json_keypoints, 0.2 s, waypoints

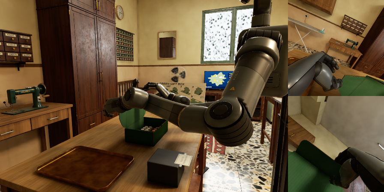R 594 -75 251, 97 3 -24, 24 1 97, 32, tips 17 23 123, 26 71 125, 6 71 124, -15 72 121. L 637 177 203, 35 -79 -51, -92 -40 -1, 31, tips 17 -23 124, 26 -71 124, 6 -70 125, -15 -71 121. Camera 149 899 400, 42 -89 -15, -91 -42 -1
{"right": {"points": [477.2, -78.4, 279.9, 587.5, -75.2, 226.2, 599.8, -74.9, 276.5], "thumb": [16.7, 22.9, 123.0], "index": [25.7, 71.2, 124.6], "middle": [5.6, 71.2, 124.5], "ring": [-14.8, 71.7, 120.8]}, "left": {"points": [595.4, 270.9, 264.1, 613.9, 166.4, 202.6, 660.4, 186.7, 203.0], "thumb": [17.2, -23.2, 123.6], "index": [25.7, -70.6, 124.3], "middle": [5.6, -70.3, 125.1], "ring": [-14.8, -71.4, 121.4]}}

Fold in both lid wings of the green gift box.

{"right": {"points": [457.3, -88.9, 290.6, 566.2, -86.4, 233.9, 579.8, -86.9, 283.7], "thumb": [16.8, 22.8, 123.0], "index": [25.7, 71.4, 124.4], "middle": [5.6, 70.8, 124.5], "ring": [-14.8, 70.0, 120.7]}, "left": {"points": [595.4, 271.0, 264.1, 613.8, 166.5, 202.6, 660.5, 186.9, 203.0], "thumb": [17.2, -22.9, 123.7], "index": [25.4, -70.8, 124.3], "ring": [-14.9, -71.4, 121.4]}}
